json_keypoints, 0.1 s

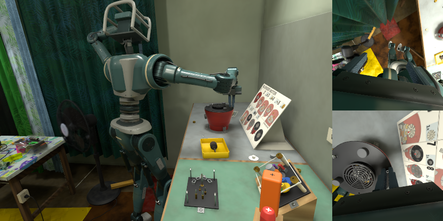R 488 -385 160, 0 0 -100, 56 -83 0, 8. L 247 252 523, 0 0 -100, 0 -100 0, 110. Base. Camera -627 -983 541, 64 70 -30, 72 -69 -8
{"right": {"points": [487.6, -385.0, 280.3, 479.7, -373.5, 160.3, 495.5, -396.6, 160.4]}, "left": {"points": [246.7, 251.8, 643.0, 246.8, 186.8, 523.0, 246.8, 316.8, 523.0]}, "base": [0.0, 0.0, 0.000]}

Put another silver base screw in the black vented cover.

{"right": {"points": [487.6, -385.2, 275.3, 482.1, -377.0, 155.3, 493.3, -393.6, 155.3]}, "base": [-0.1, -0.1, 0.000]}
